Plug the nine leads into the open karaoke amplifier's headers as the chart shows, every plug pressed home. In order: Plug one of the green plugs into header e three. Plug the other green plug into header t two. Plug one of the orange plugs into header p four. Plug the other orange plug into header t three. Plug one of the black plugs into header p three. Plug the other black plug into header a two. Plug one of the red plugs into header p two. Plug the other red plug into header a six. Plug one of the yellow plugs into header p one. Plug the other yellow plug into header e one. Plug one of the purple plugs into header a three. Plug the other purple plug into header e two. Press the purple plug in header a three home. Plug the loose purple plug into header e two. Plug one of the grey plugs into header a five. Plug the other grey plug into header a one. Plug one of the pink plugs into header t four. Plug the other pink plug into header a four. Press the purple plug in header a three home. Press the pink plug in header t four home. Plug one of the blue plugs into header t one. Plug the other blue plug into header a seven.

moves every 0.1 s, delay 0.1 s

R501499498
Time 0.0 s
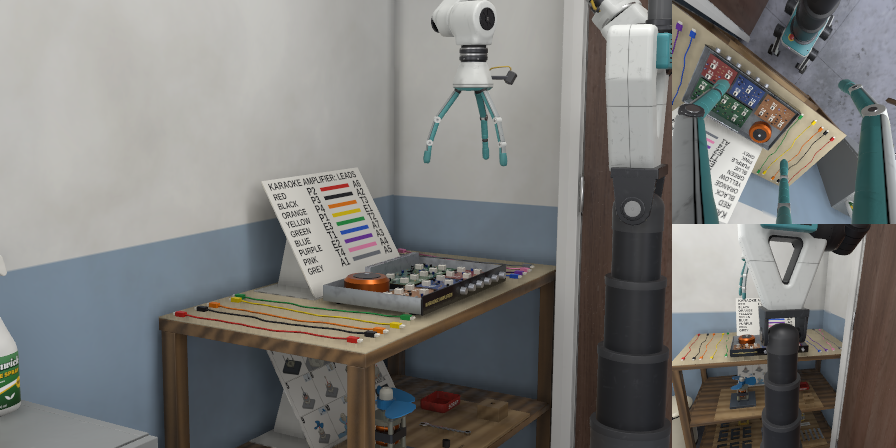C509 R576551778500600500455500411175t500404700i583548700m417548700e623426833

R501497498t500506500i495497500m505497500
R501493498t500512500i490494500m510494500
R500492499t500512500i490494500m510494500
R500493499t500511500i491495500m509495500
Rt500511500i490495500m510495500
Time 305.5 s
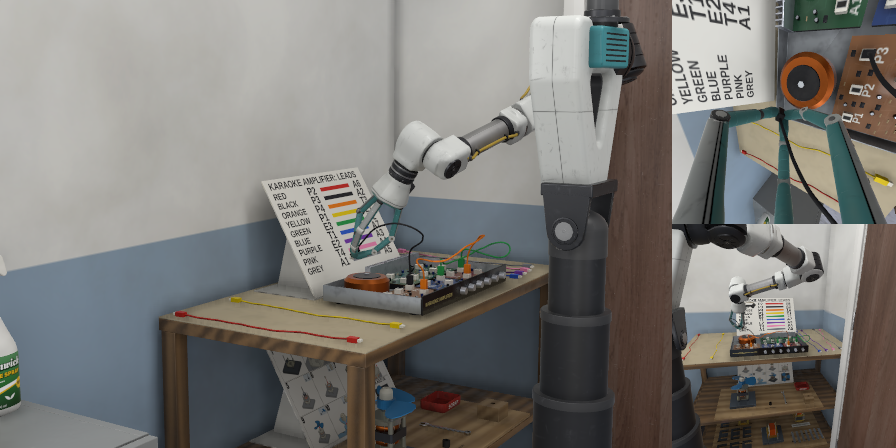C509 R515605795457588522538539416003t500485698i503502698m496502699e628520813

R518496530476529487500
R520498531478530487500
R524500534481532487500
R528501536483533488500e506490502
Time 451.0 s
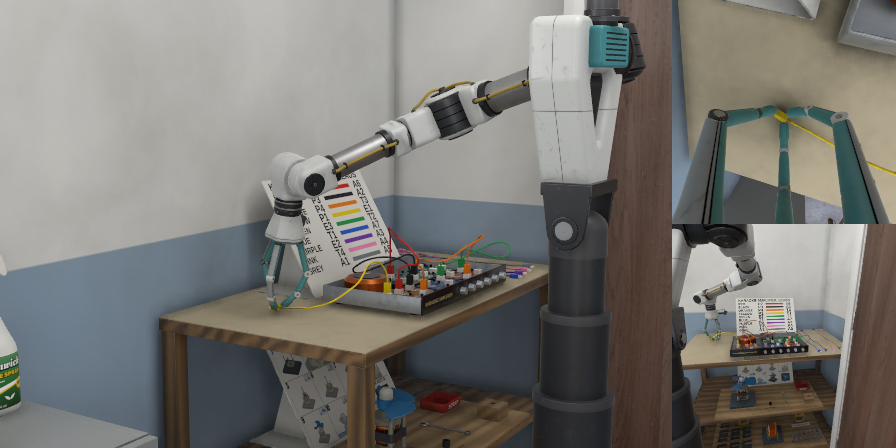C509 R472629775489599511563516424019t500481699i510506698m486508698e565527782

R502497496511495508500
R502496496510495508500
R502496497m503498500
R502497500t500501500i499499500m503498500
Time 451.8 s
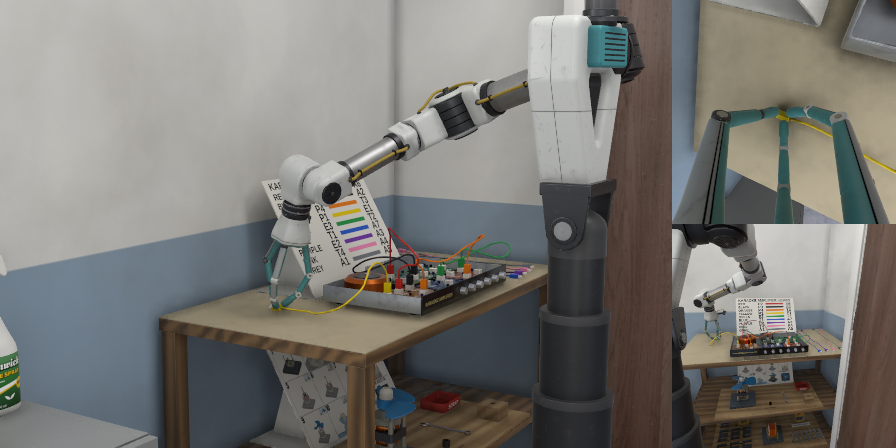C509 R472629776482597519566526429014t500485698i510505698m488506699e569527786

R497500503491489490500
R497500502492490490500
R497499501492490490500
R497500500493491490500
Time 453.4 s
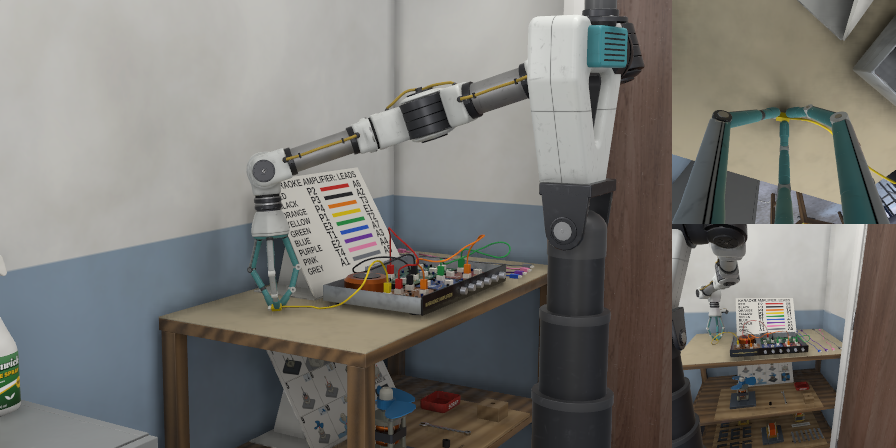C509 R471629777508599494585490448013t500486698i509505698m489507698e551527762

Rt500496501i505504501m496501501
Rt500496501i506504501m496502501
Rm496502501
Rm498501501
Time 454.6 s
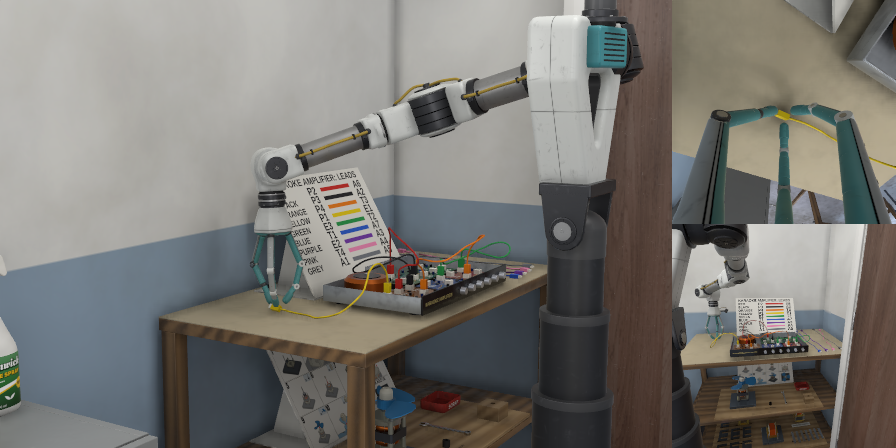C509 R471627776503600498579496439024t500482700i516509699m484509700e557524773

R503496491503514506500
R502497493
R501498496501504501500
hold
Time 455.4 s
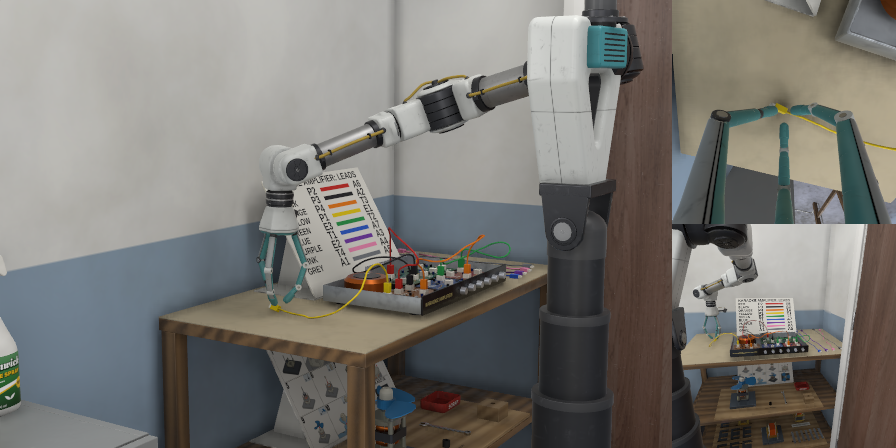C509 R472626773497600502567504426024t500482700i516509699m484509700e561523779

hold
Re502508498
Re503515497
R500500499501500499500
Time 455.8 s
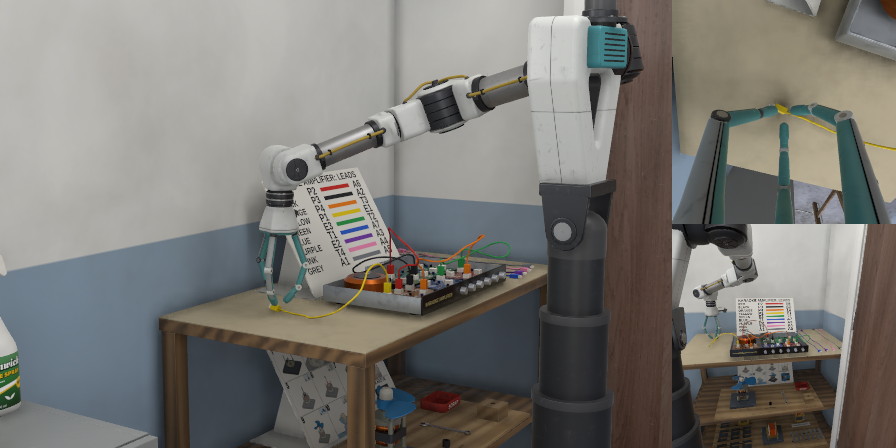C509 R471626773497600502567504426024t500482700i516509699m484509700e561523779

R496501499505499494500
R493502498508499489500
R491502497509499487500
R494505496508499487500
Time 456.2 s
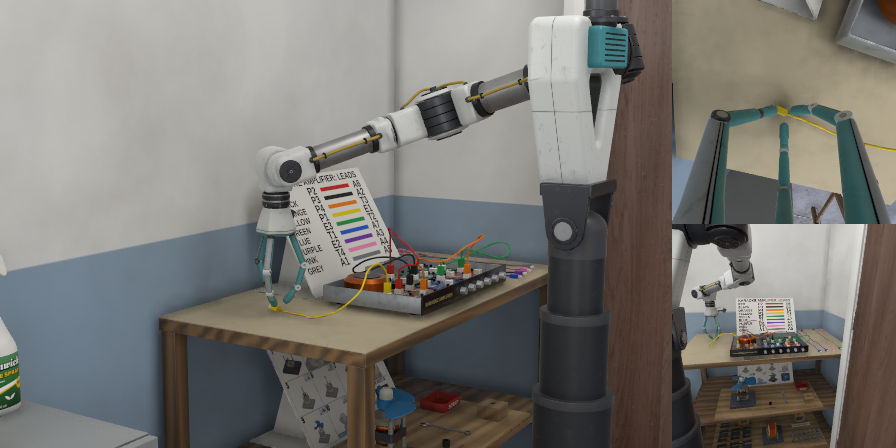C509 R471627774502600505568503427024t500482700i516509699m484509700e558527773

R496503497508499489500e464502416
R499502498e470504418
R499501498e481504429
R500498500e492504461
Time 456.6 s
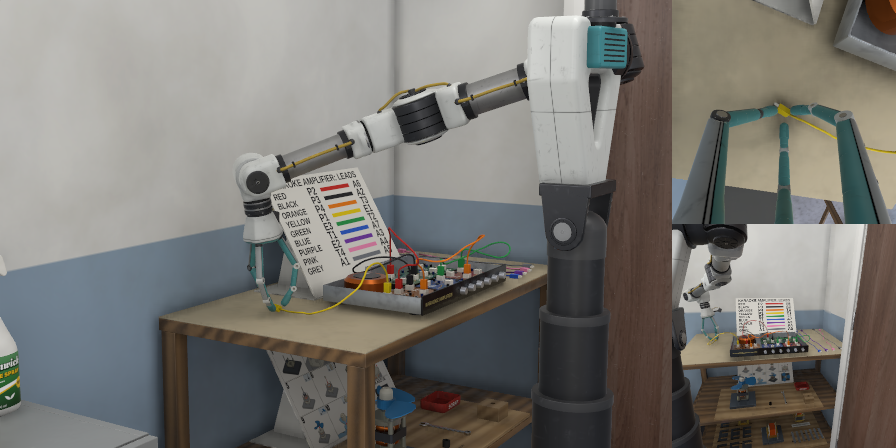C509 R470629773515598513569499427024t500482700i516509699m484509700e546528749

R503499501e499502495
R504500502e504498513
R505501503e503499513
R505500503501500500500e503500508
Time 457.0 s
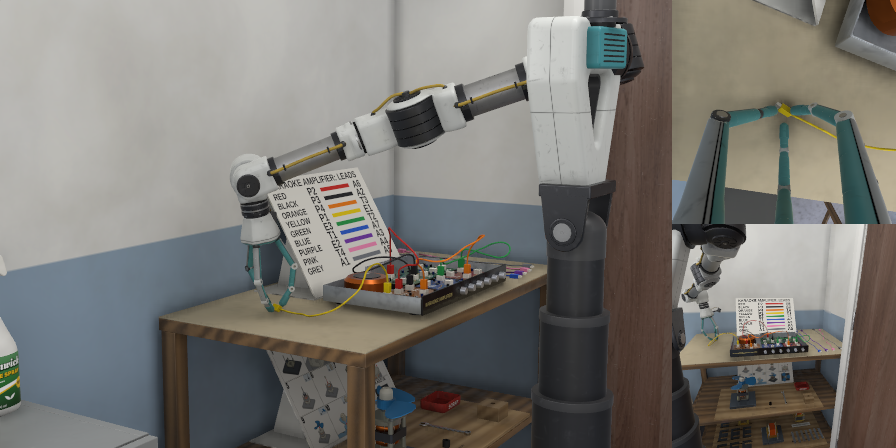C509 R469629774516598514569500428024t500482700i516509699m484509700e543528741

R505500502e504500509
R505500502499500502500e509494535
R506501503495500505500e517488558
R507499503493500507500
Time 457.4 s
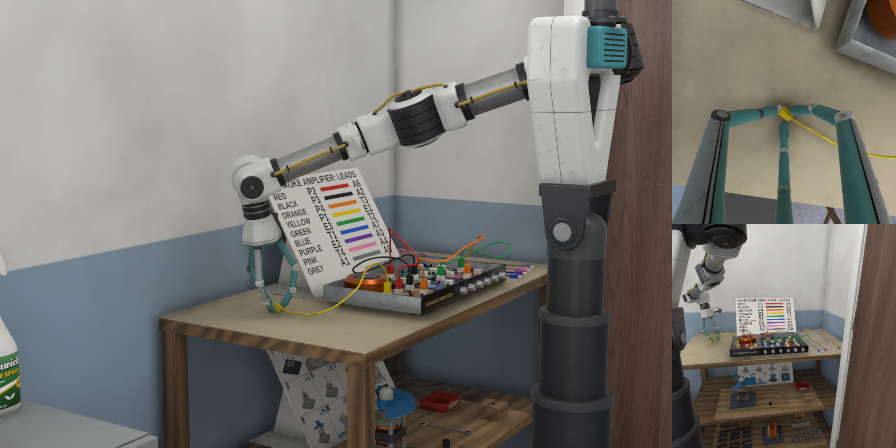C509 R470630775515598515569500428024t500482700i516509699m484509700e545528746

hold
hold
hold
hold
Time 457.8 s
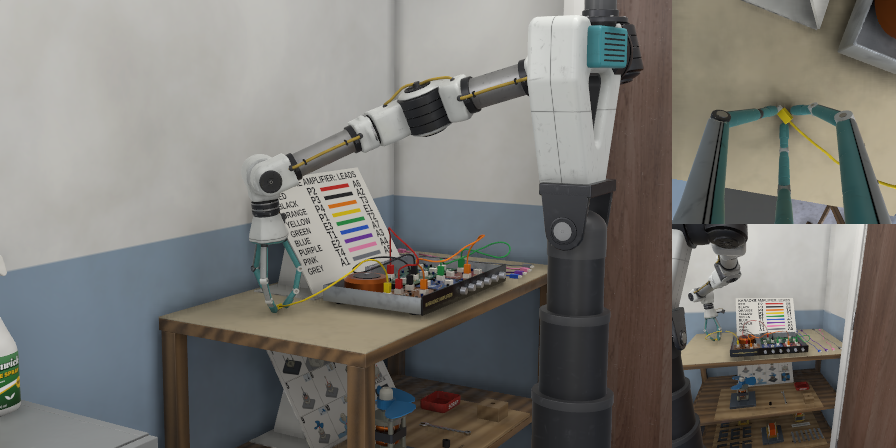C509 R471630776509599509569500428024t500482700i516509699m484509700e550524763

R501499498
hold
hold
hold
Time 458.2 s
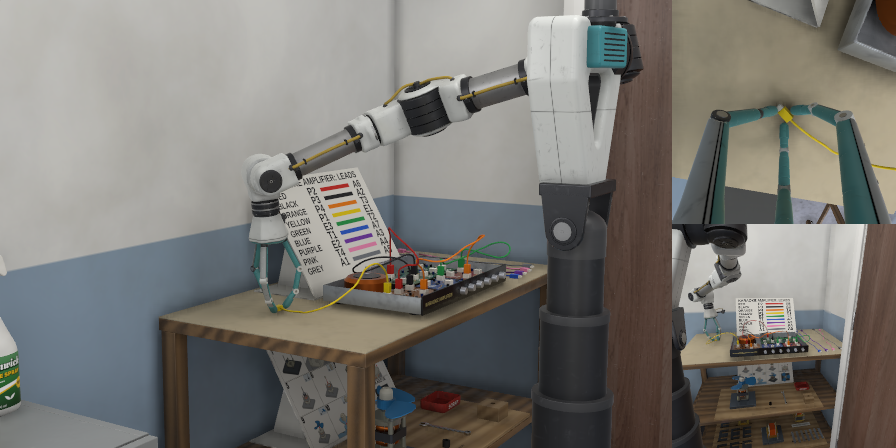C509 R471630776509599509569500428024t500482700i516509699m484509700e550524763

hold
R502498499
hold
R502498499
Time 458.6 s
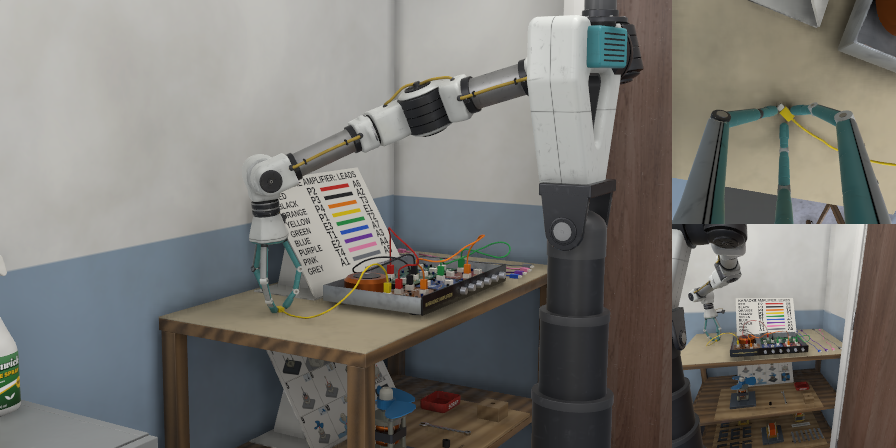C509 R471630776509599509569500428024t500482700i516509699m484509700e550524763

hold
hold
R502495498
R502491498500501501500
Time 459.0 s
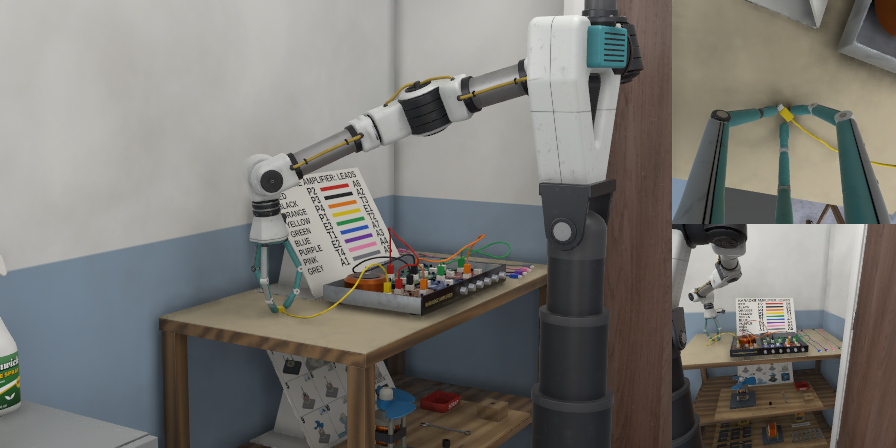C509 R471630776509599509569500428024t500482700i516509699m484509700e551524764

R503491498501506504500
R504494498502512507500
R506498498503517510500
R506499497502519511500
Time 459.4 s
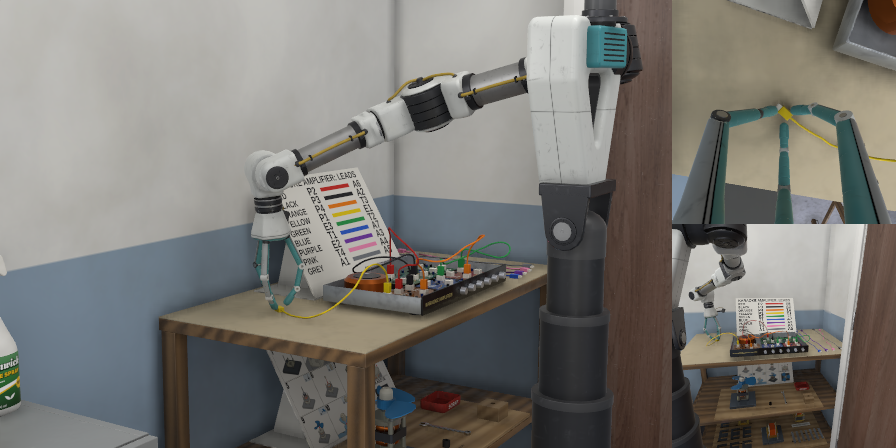C509 R471628776506599509565503424024t500482700i516509699m484509700e553521769

R507500497502519512500
R506500497502518512500e516494524
R505502497502513508500
R502504497
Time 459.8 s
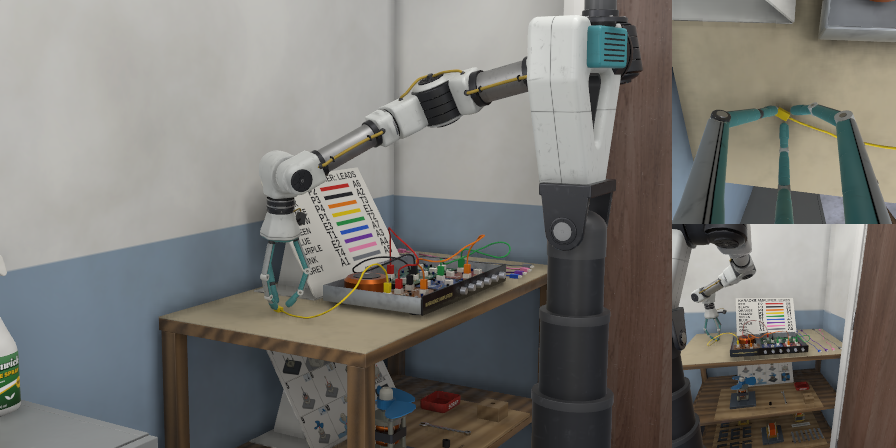C509 R473629776496599512547513413024t500482700i516509699m484509700e560519779

R501506498
R500506498
hold
R501502498
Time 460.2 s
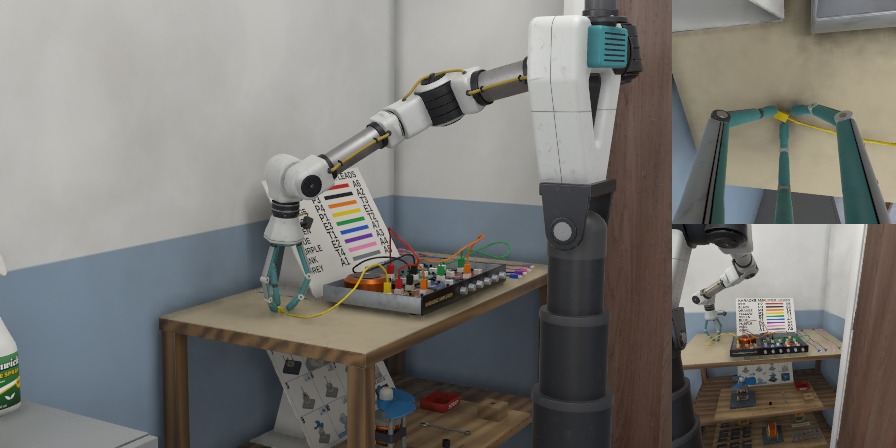C509 R473630775493599514541515410024t500482699i516509699m484509700e560519780

hold
Ri496498500m505497499
R501502498499500500500
Rm504497500
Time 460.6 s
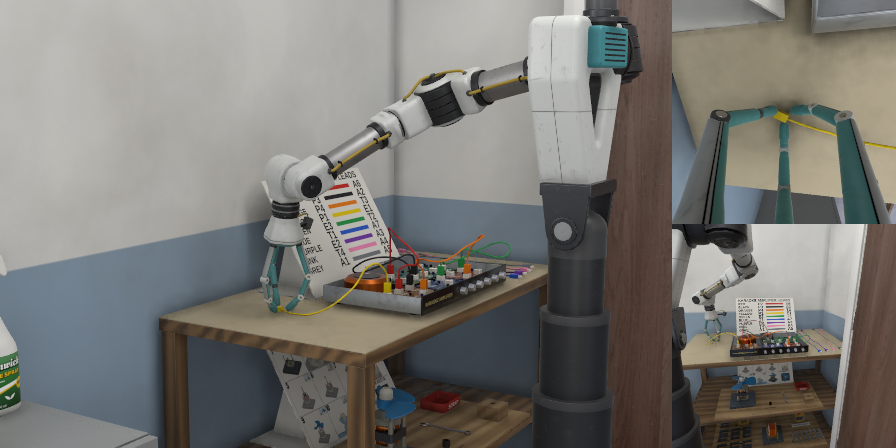C509 R473630775493599514540516410023t500482699i515509699m485509700e560520780

Rt500502500m502499500
Rt500505499i497498499m505497498
hold
hold
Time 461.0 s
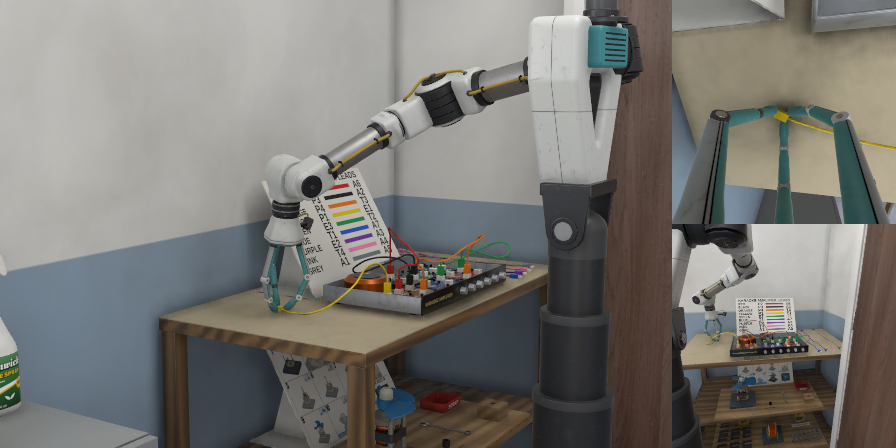C509 R473630775493599514540515410019t500482699i512507699m487508700e561520780

hold
R501500498t500502499i499499499m502499499
R501498498t500499500i500501500m500500501
R501497498i501501500m499500500
R501496499500499500500
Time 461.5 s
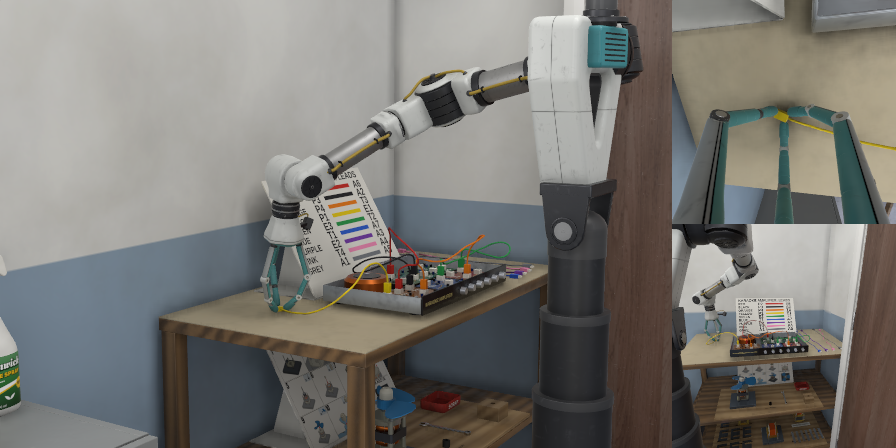C509 R473630775493599513540515410019t500482699i512506699m487508700e561520780

R499497499500494500500m500500499
R498497500500490500500
R498500499500490500500i502501500m499501500
R500501499t500501500i503501500m498501500
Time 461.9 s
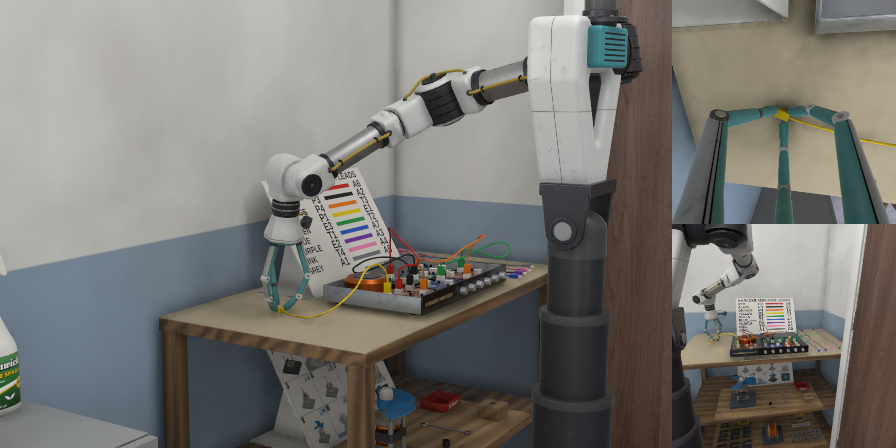C509 R472630775492599513545515412020t500482699i512507699m486508699e561519780

R500503499
R501502499
hold
hold
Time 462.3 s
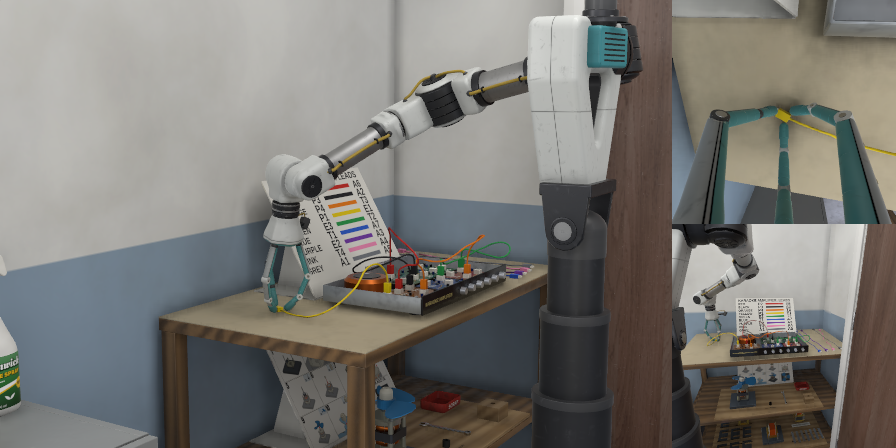C509 R472630776491599512549515414023t500482699i515508699m484509699e561520780

Rt500499500i497499501m504498500
hold
Ri496498500m504498500
Rt500502500i498499499m502499499
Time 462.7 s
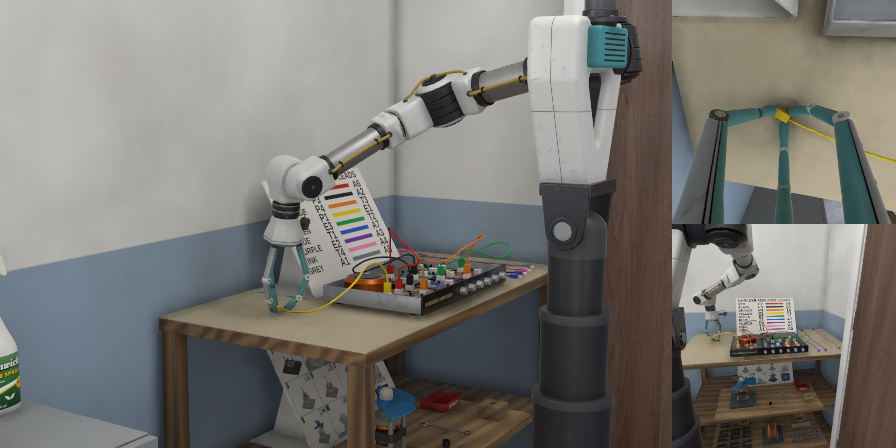C509 R472631776491599512549515414021t500481699i513508700m487507699e561520780

Rt500505499i496498498m504498498
Rm505497498
hold
hold
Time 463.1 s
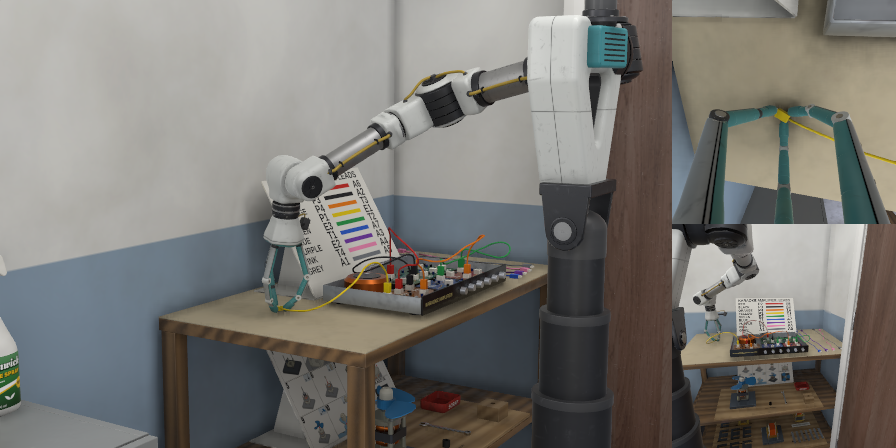C509 R472631776491599512549515414018t500481699i512507699m488507699e561520780

Rm504498499
R500497498t500509497i492496497m509495497
R500494498t500510497i490495497m511494496
R500490498
R501487499i489495496
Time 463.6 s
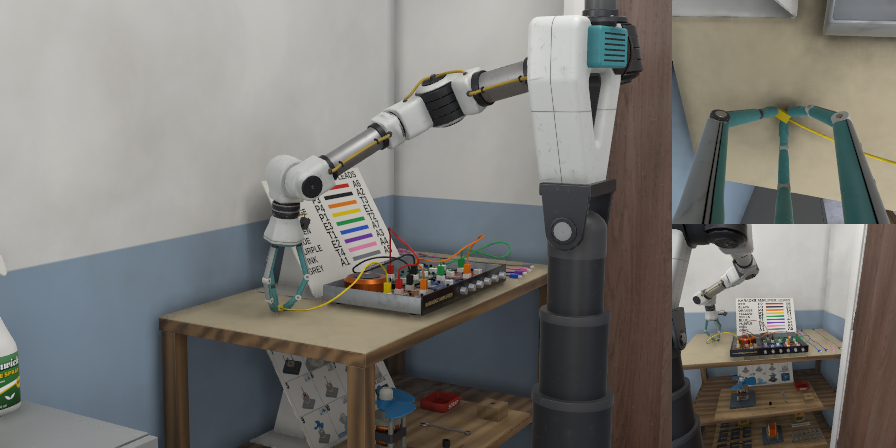C509 R472630775491599512549515414014t500486698i511505698m489505699e561520780

R501484499
R501484499t500501500i493498498m507498498
R500488499i494498498
hold
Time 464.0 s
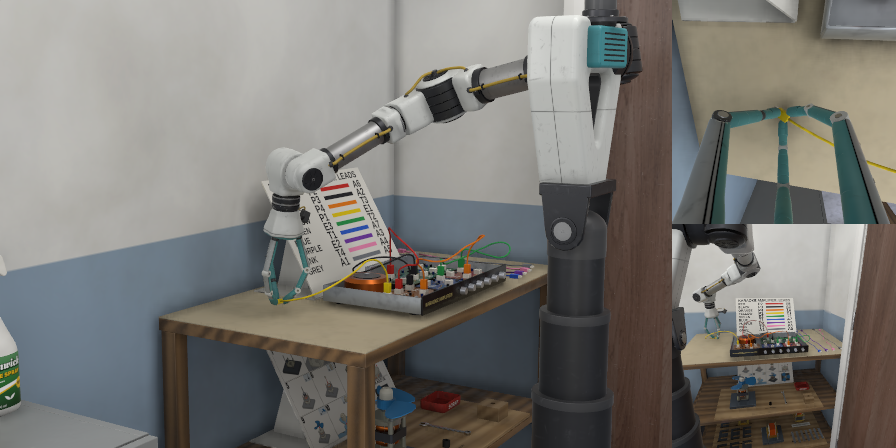C509 R472626775491599512549515414012t500487697i511505698m488505699e562517782

hold
hold
hold
hold
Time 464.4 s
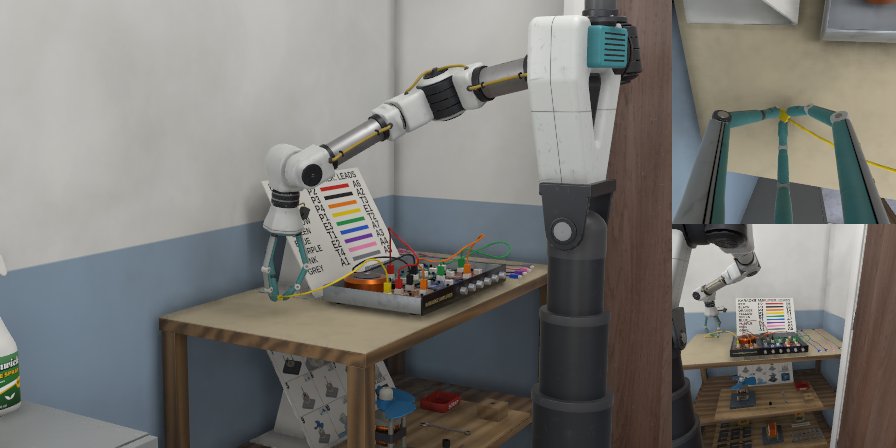C509 R472625775492599512549515414013t500487698i511505699m488505699e562517782

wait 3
R506490499501498501500
R513482499502495502500
R528475501504490504500e527477533
R542476502506486506500e540474542
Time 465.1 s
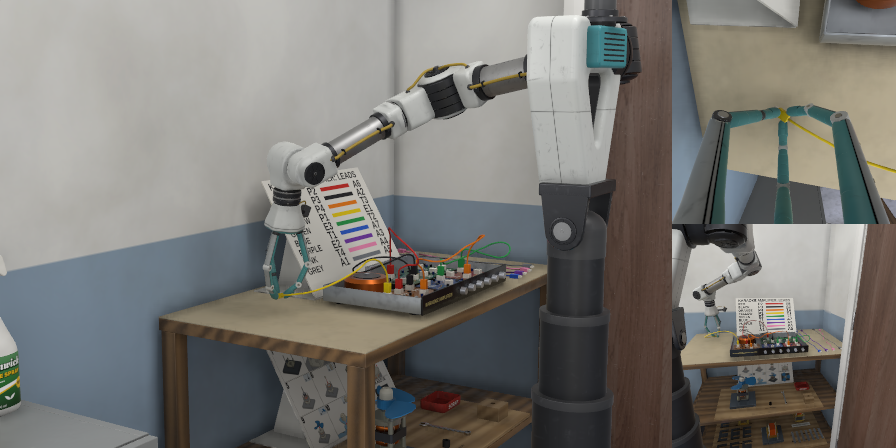C509 R473623776490599513551516415013t500487698i511505699m488505699e563515784

R554479505508482509500
R561485508510479511500
R565491511512478512500
R564496512513479512500t500502499i492497497m509497497
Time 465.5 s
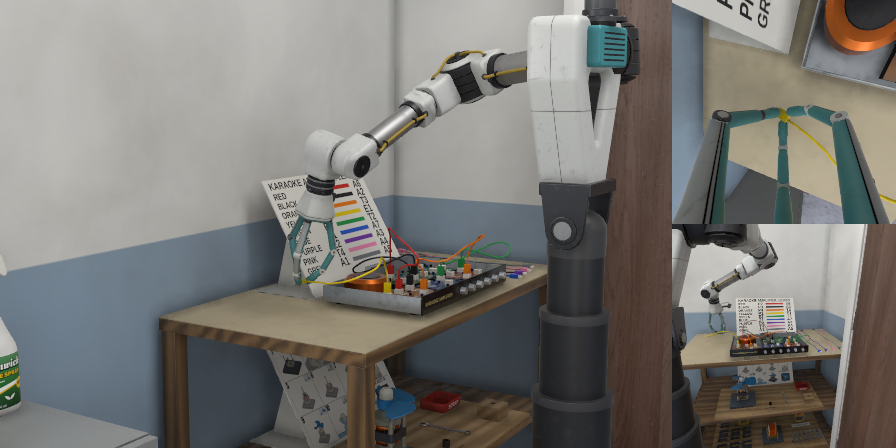C509 R487616778479596519563528428013t500487698i511505699m488505699e579507799

R558502511513482511500t500503499i491496497m510496497
R549506509511486510500t500504499i490496496m511496496e558517522
R533511506507491507500e544523513
R519513503504495504500e529524506
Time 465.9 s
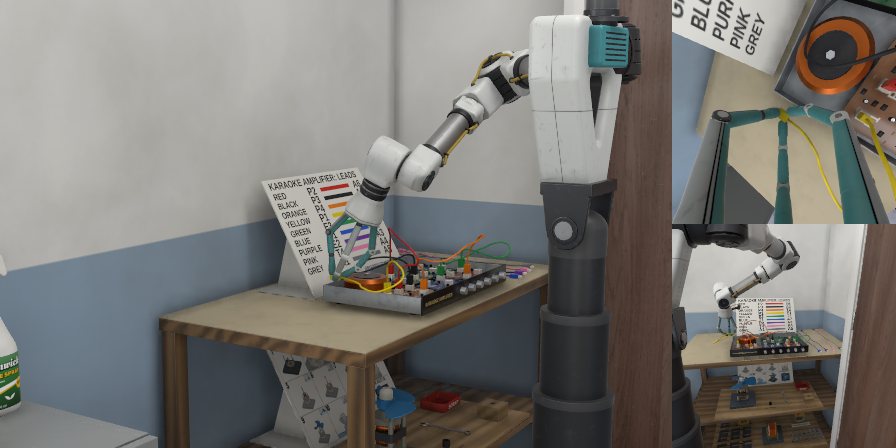C509 R506615783462589526572546448012t500487697i511504698m489504699e600509809

R507511501
R502506500t500501500i494499499m507498498
hold
Ri494498498
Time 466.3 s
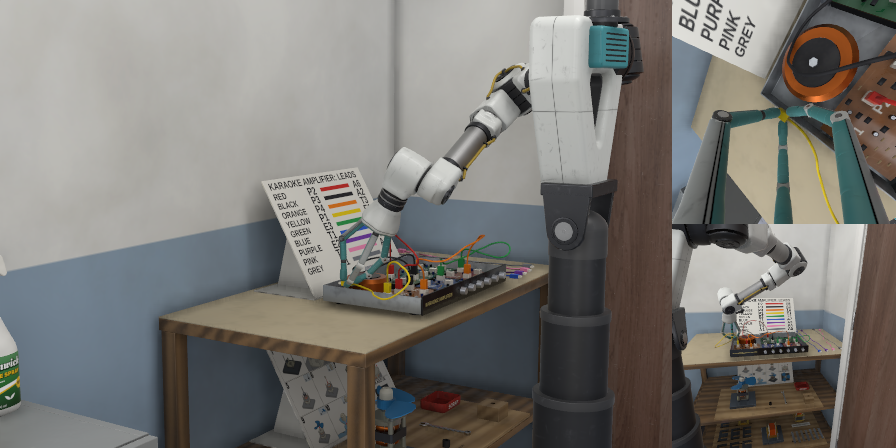C509 R510619784458587528572550452012t500487698i511504698m489504699e606515811

Ri493498497
hold
Ri493498498
hold
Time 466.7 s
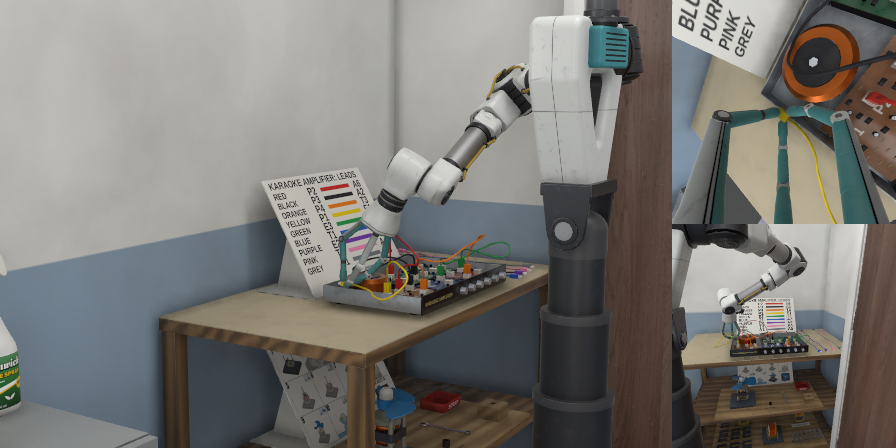C509 R510619784458586528572550452013t500487698i511505698m488504699e607515811

hold
R501498497
R502496491
R503493482
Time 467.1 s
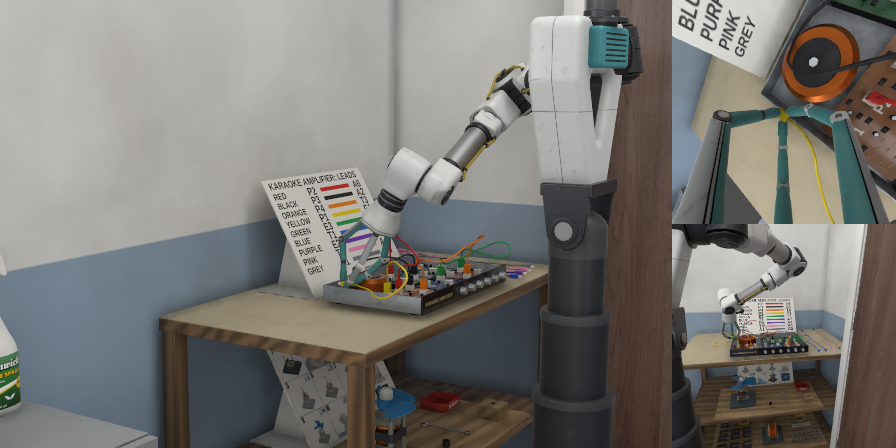C509 R510619784458587528572550452012t500487698i511505699m488504699e607515811

R508490473501500501500
R516489467
R528492467m508499497
R537496472
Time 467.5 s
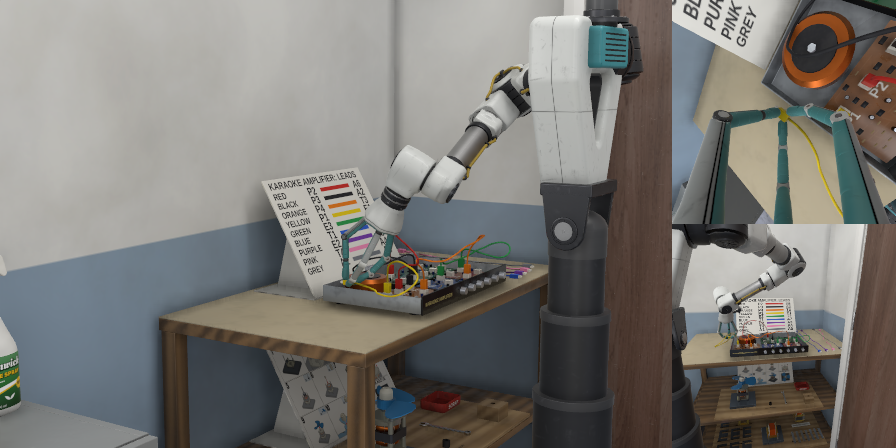C509 R512617777457586528572551453012t500487698i511505699m488504699e605516810

R539500486501500501500
R535502498t500503500i492497498m508497498
R525507505e530511504
R514509505m509497498e524513502
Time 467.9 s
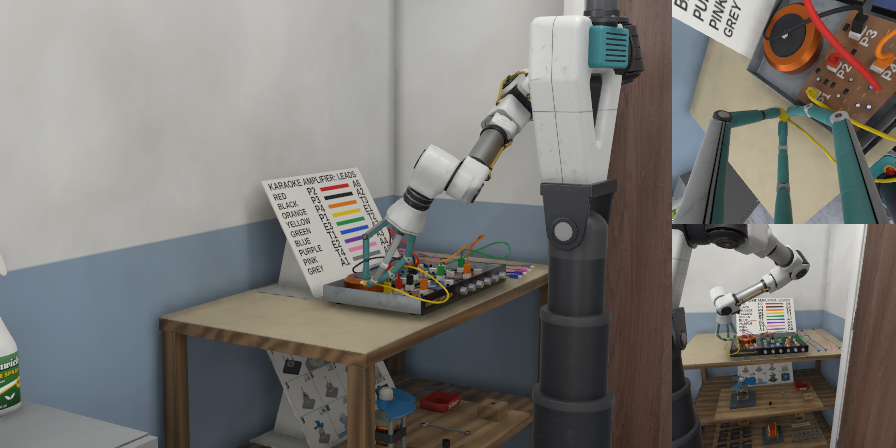C509 R523616771457585529571552453012t500488698i511504699m489504699e611518811

R506507502t500503499i490497497m510497497
hold
hold
R500499499
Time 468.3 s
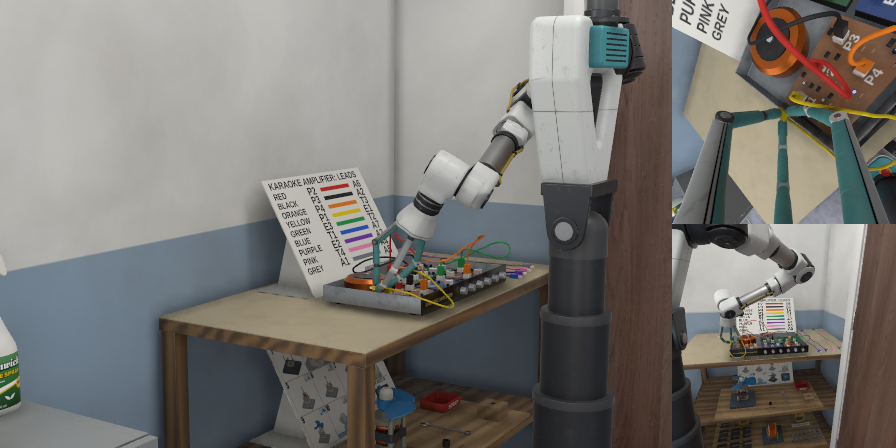C509 R527619772457585529571552453010t500490698i511504699m489504699e617522811

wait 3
R500502498500501501500t500501500i492498498m509498498
R500505498501501502500t500500501i493498498m507499498
R501506498503501506500t500499500i494499498
R502506498506500509500i493498498
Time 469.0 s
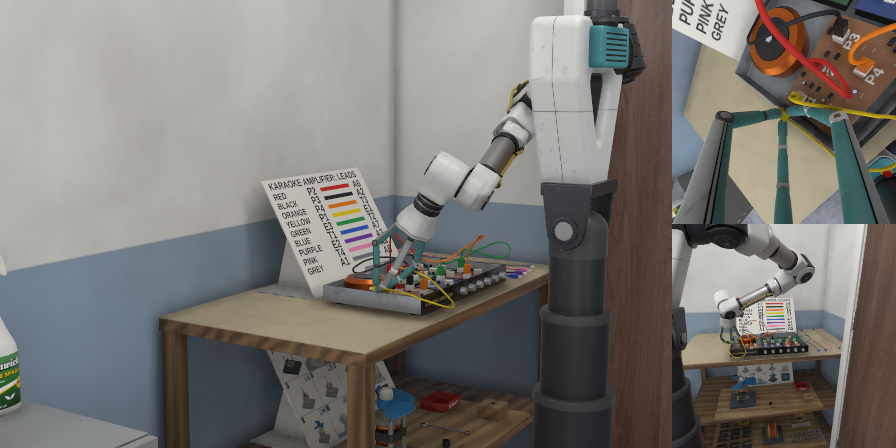C509 R527619773456585529571553453011t500490698i511504699m489504700e617523811

R503506498508500512500t500501500
R503507498510500515500
R503508497510500516500t500501500e514530491
R503509497511500517500e518536488
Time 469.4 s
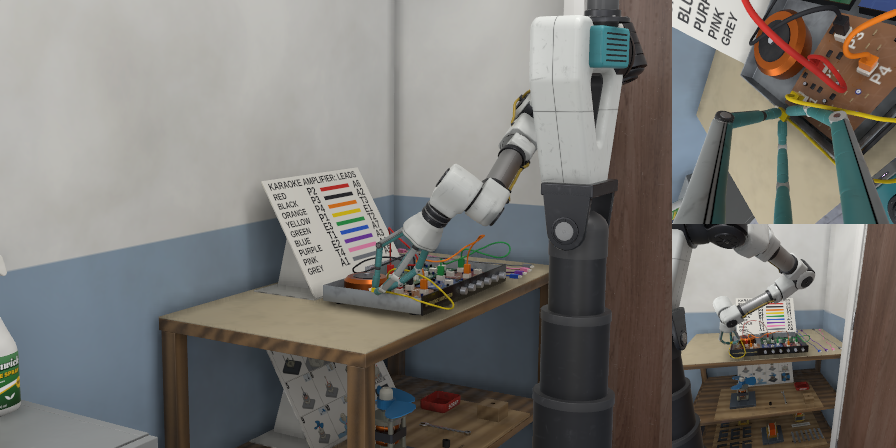C509 R527620773447577536564564457011t500489698i511503699m489503699e619529810

R503510498511500517500t500499500i495501499m505501499
R504510498511500517500t500497501i499504500m500503500
R504510497510500515500t500495501i503506500m496506500
R504509497509500513500t500496501i504506500m497506500
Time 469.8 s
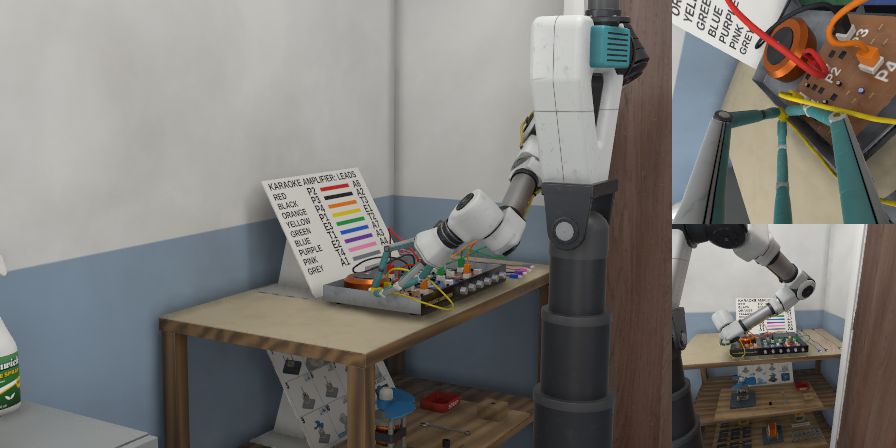C509 R527622773434561544550580466013t500486699i512503699m488503699e623540806

R503506497506500510500
R503504497
Ri500500501
hold
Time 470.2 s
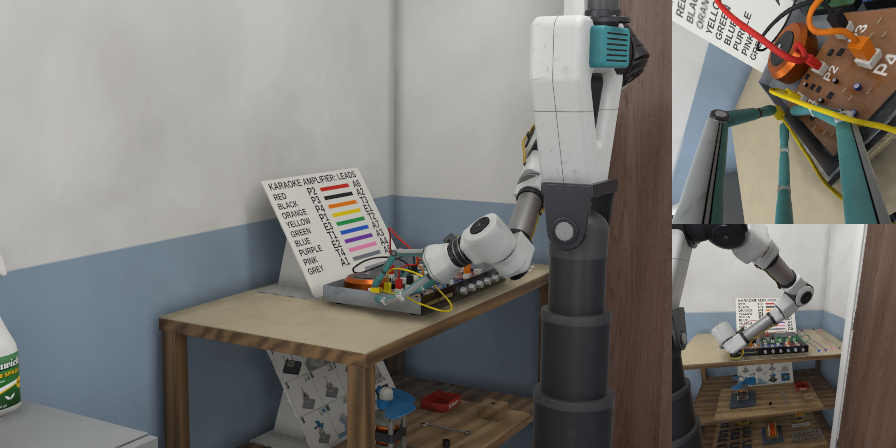C509 R527623772427548549540588473024t500480700i516509699m485509699e623546803

Rt500504499i499500500
hold
Rt500505499
hold
Rt500506499
hold
Rt500502499i496498500m503498500
hold
Rm503498500
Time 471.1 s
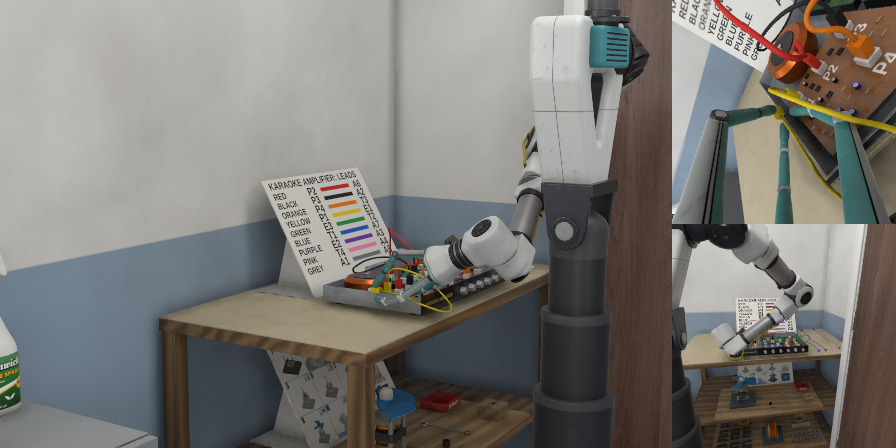C509 R528623772427548549539588473021t500480700i513507699m487508699e623546802

R500500499t500506499i498499499m502499499
Rt500510497i494496497m506496497
hold
hold
Rt500508498i496498499
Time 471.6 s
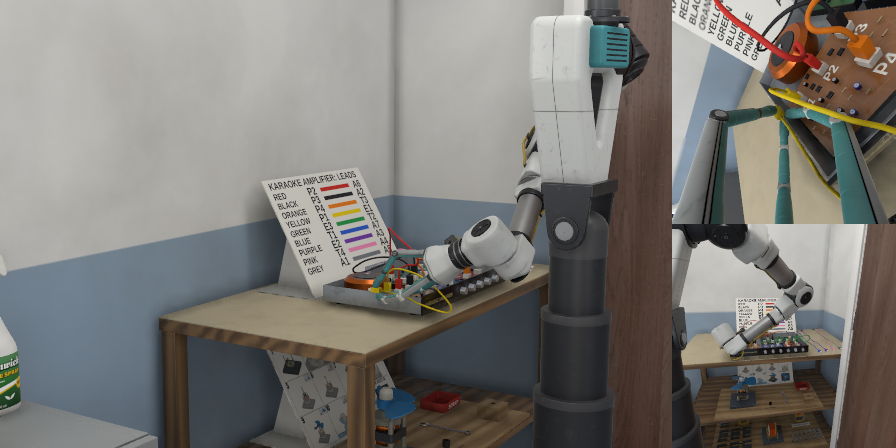C509 R527623772427547549539588473012t500481699i508504697m492505697e623546802

R501502498501500501500t500509498i495497498m503497499
R501503498503500503500t500510497i494496497m505497498e505507497
R501503498503500504500
Ri495497498m503497499e510509496
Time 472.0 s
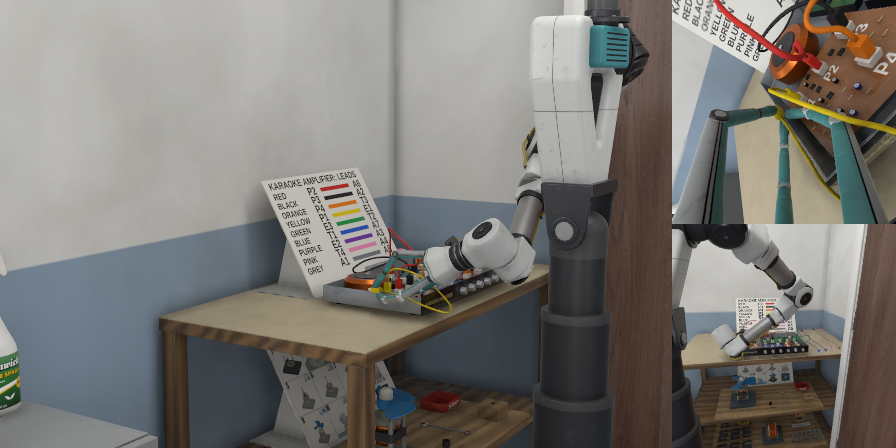C509 R527623772426545550537589475010t500482699i507504697m494504696e623547802

R501501498
R501500498
R501499498
R501498498
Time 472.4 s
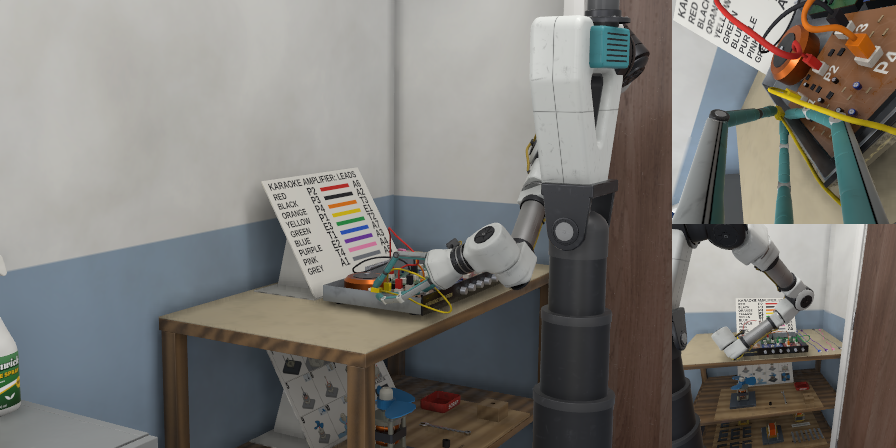C509 R527623772425543550535590476010t500482699i507504697m493504697e625549801

R501496498
R500495498i495495498
R500493498
R500492499m504495498
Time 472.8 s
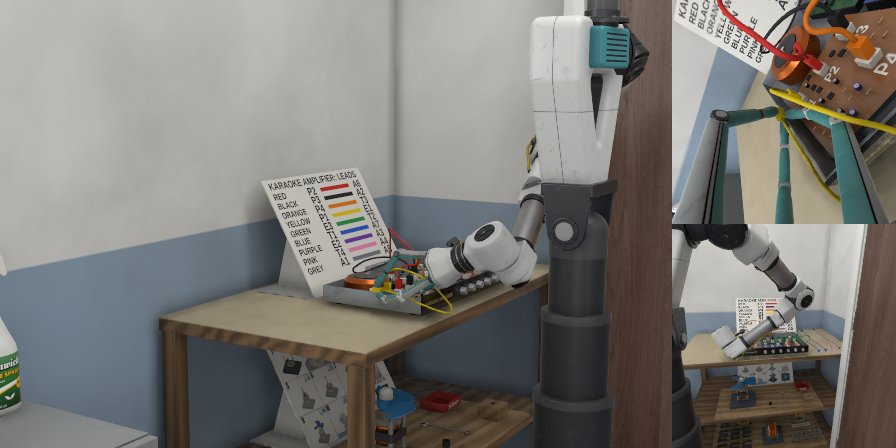C509 R527622772425543550536590475009t500484698i507505697m493505697e626549801

R500489499t500506499m503496499
R500487499t500504499i497496498m501497499
R500485499i498496499
R500484499t500507498i498498499m502498499
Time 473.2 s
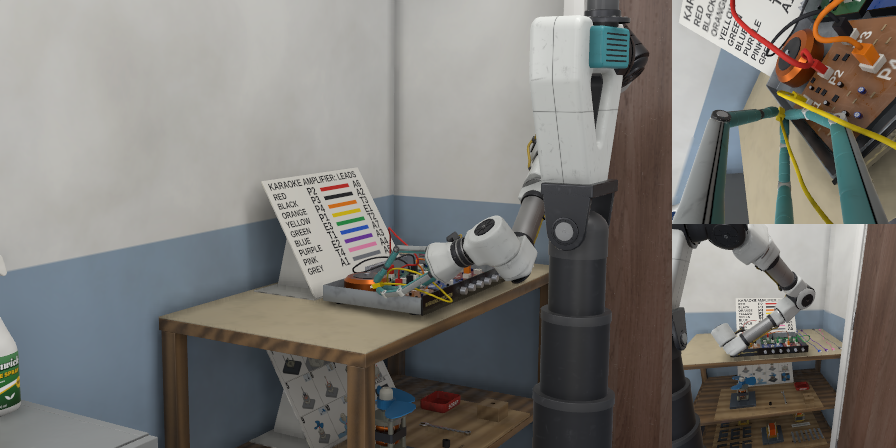C509 R527619772425543550536590475007t500484699i506504697m494504697e626548802

R500486499i497498499
R500490498
hold
Ri497496499m503497499
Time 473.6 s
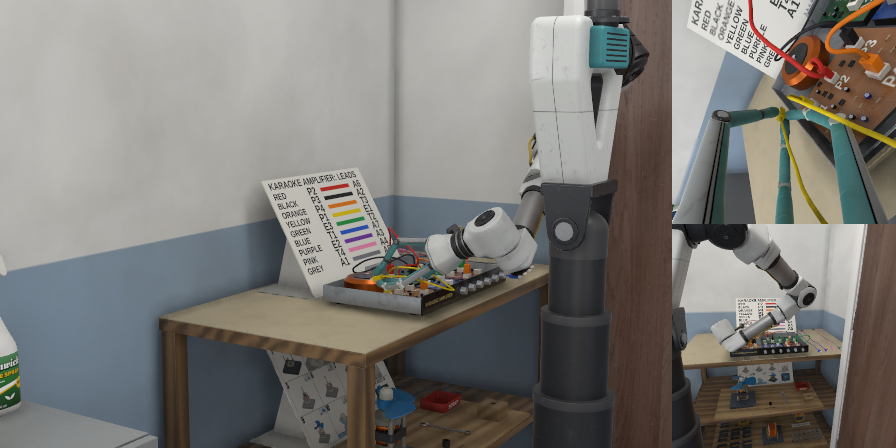C509 R527615772425543550536590475007t500485698i505505697m494505697e627546803

hold
Rt500507499i496496499m503496499
Rt500507498
Rt500508498i495495498m504496498
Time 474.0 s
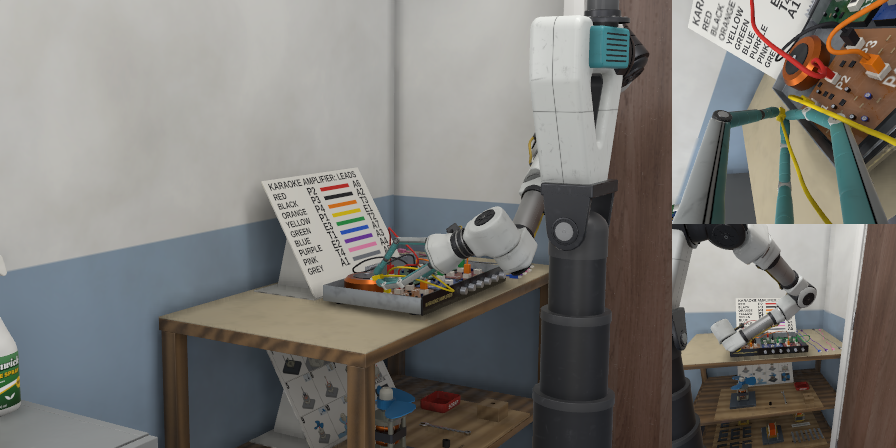C509 R527615772425543550536590475007t500486699i505505697m494505697e627546803

Rt500509498m505495498
Ri494494498
Rt500509497m506495498
Rt500510497i493494497m507494498
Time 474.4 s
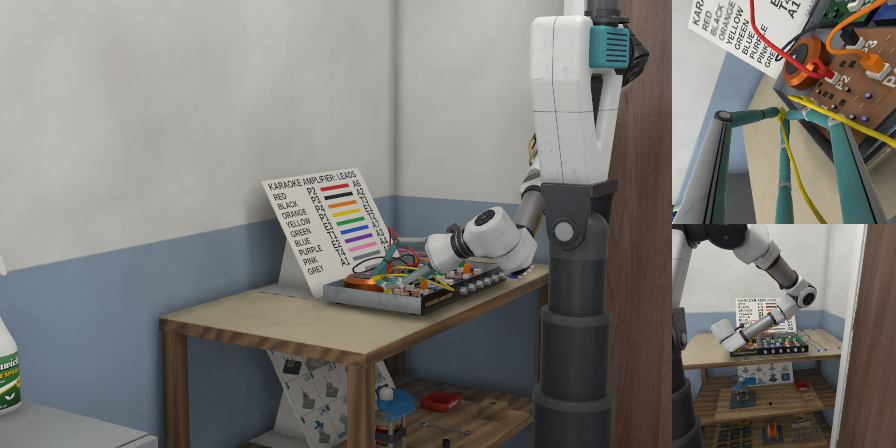C509 R527615772425543550536590475006t500486699i505505698m494505697e627546803

R501497499t500513496i490492495m510492496
R501488499497500499500t500520493i480486490m519487491
R501478500494501497500t500525490i475483486m525484486
R502469502486504493500i475483486m525483486
